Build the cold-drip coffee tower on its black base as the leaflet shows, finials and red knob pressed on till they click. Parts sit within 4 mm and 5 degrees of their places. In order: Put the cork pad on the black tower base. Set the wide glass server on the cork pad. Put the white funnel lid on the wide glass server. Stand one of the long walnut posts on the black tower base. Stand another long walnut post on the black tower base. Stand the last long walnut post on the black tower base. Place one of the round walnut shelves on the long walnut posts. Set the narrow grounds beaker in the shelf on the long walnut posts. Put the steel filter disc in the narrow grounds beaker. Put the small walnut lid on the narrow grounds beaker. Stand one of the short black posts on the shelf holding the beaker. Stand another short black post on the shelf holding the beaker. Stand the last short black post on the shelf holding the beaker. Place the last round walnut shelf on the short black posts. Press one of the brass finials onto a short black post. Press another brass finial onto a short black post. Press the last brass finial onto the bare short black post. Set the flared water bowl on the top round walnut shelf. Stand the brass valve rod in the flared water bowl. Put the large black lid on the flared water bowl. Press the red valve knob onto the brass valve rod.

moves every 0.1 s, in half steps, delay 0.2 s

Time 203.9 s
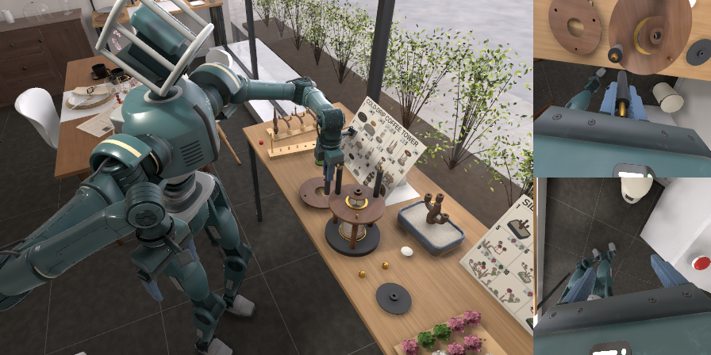C541 R441657356500600500450500413097e372628339 L538690465500600501528501404019e522649537

L567500436
L551500452499500498500
L533500469
L516502488
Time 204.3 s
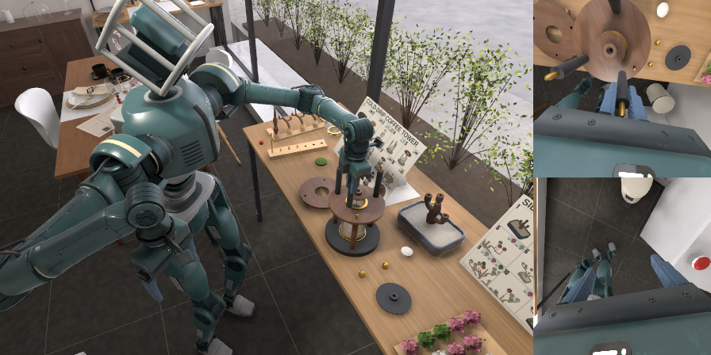C541 R441657356500600500450500413097e372628339 L553690449499600500528500404019e525647519

L505500497
hold
hold
hold
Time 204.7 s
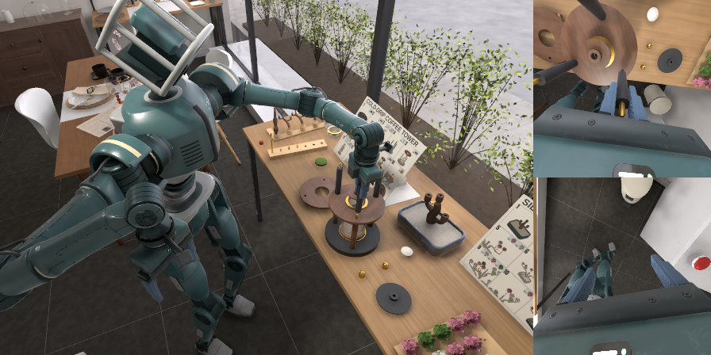C541 R441657356500600500450500413097e372628339 L558690445500600500528500404019e526646513

L501502502
L500506500
L499510498
L499510498
L499510498
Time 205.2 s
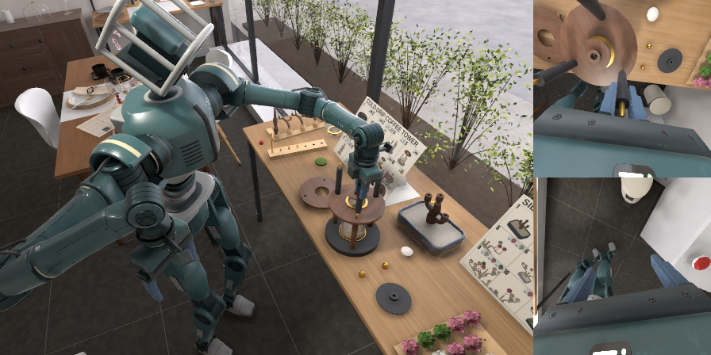C541 R441657356500600500450500413097e372628339 L558691445500600500528500404019e526646513

L500510500
L500510500
L500510500
L500510500
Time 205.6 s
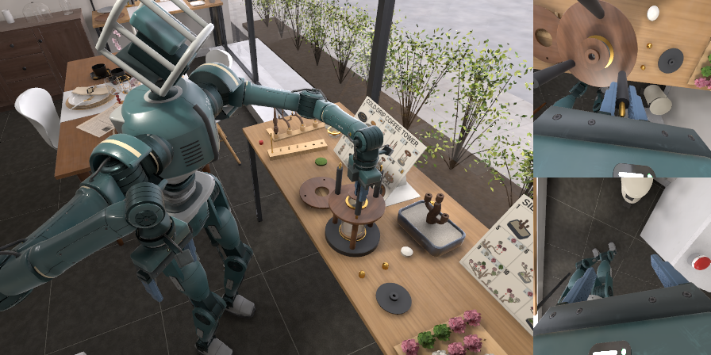C541 R441657356500600500450500413097e372628339 L558693445500600500528500404019e525647513

L500510500
L500510500
L500510500
L500510500
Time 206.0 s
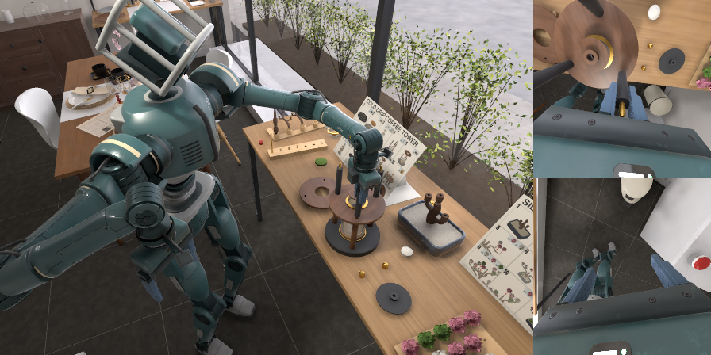C541 R441657356500600500450500413097e372628339 L557695445500600500528500404019e525648513

L500510500
L500510500
L500510500
L500508500
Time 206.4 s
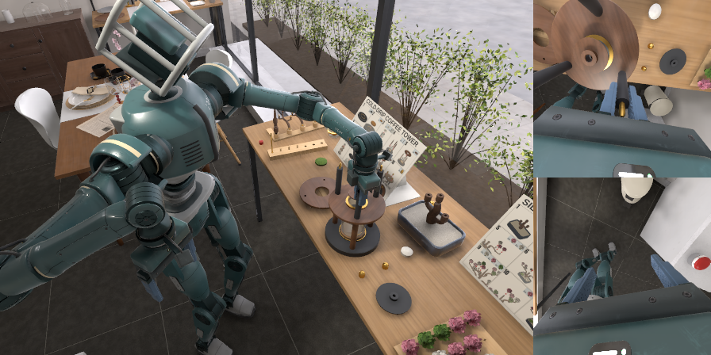C541 R441657356500600500450500413097e372628339 L557698445500600500528500404019e525649513

hold
hold
L500504500500500500515
hold
hold
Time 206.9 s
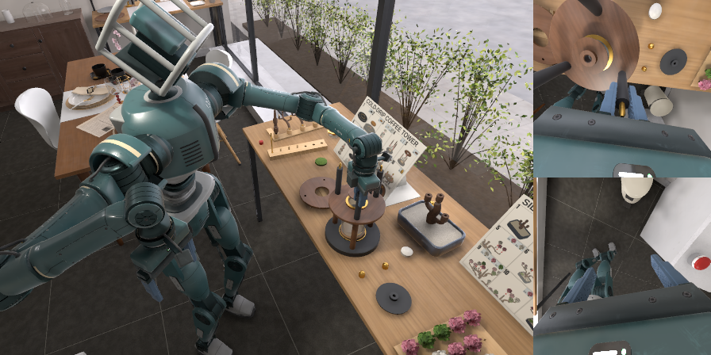C541 R441657356500600500450500413097e372628339 L557699445500600500528500404019e525650513

hold
hold
hold
L501490502
L500480500
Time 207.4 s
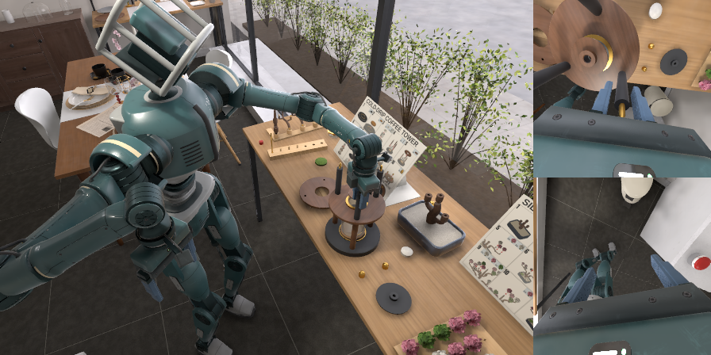C541 R441657356500600500450500413097e372628339 L557699445500600500528500404034e525650513

L500462500
L500450500
L500438500
L499434503500500500540
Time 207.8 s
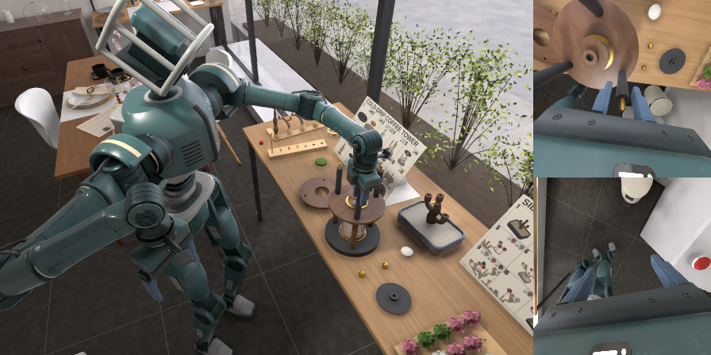C541 R441657356500600500450500413097e372628339 L557695445500600500528500404034e525648513

L500434509500498500540e507460508
L500438523500496500539e507454524
L497454550500492500500e505456550
L495474576500488500500e498472577
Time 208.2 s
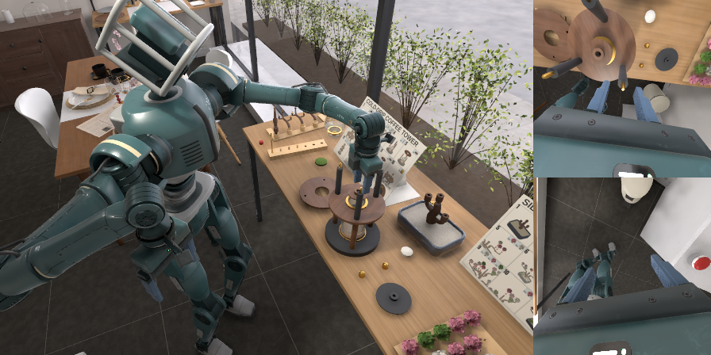C541 R441657356500600500450500413097e372628339 L557681446500600500529500404047e527641514

L495490593500484500500e491490588
L495496600501482502500e484498590
L495500604501482502500
L495500604500482500500
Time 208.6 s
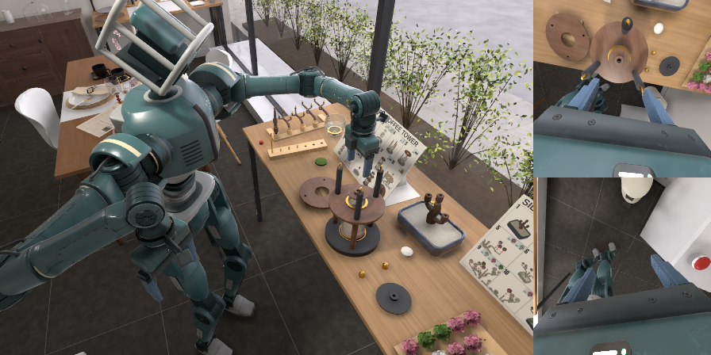C541 R441657356500600500450500413097e372628339 L557674461501600500537499407077e526635529

L494510598500482500500
L493522589501482502500
L497544571501482502500
L499568554500482500500
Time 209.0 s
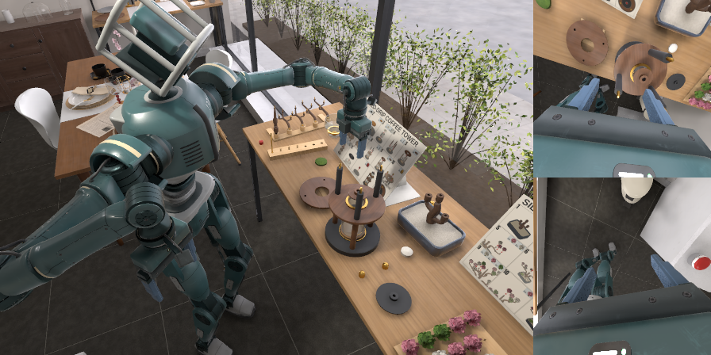C541 R441657356500600500450500413097e372628339 L555675483501600500550499413077e520636549

L498586540500484500500
L498596533500484500500
L498600529501482502500
L498600529500482500500
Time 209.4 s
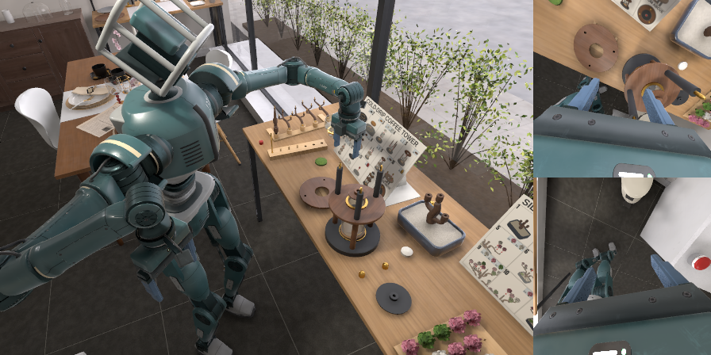C541 R441657356500600500450500413097e372628339 L555688496501600500561499420077e513639559

L499600531500482500500
L499598531500482500500
L499598531500482500500
L499598531500482500500
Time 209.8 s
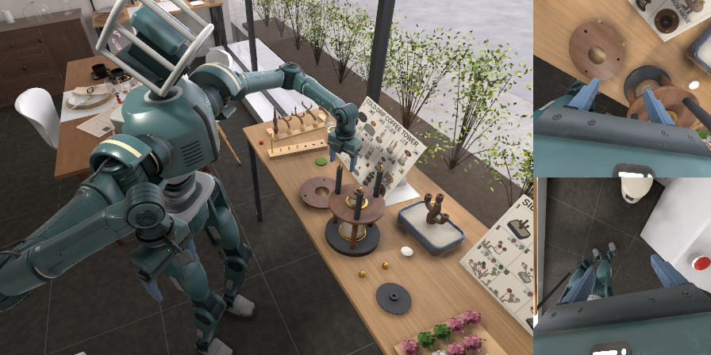C541 R441657356500600500450500413097e372628339 L554711502500600500571500430077e509645563

L499594526499484498500
L500586523501486497500
L499564519502490499500
L499540514500492500500
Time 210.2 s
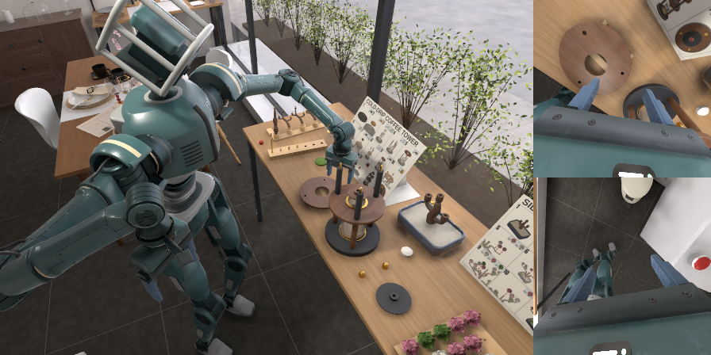C541 R441657356500600500450500413097e372628339 L554732508500600500580500440077e507652563

L500518507
hold
hold
hold
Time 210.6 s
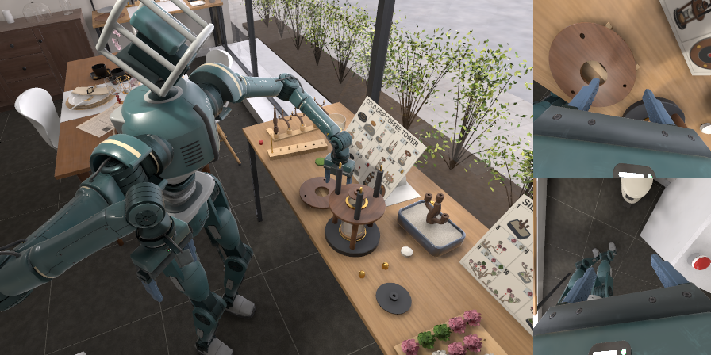C541 R441657356500600500450500413097e372628339 L554742512500600500583500445077e506655562

hold
L499508498
L497522495
L494540494
L493552492
L494554494
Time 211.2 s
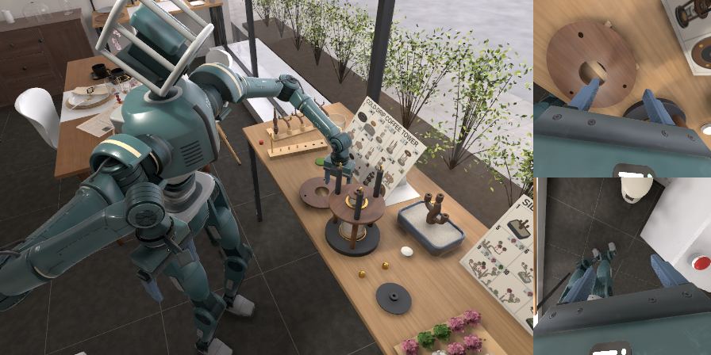C541 R441657356500600500450500413097e372628339 L553744511500600500583500445077e506656561

L496548498
L497534499
L498520501
hold
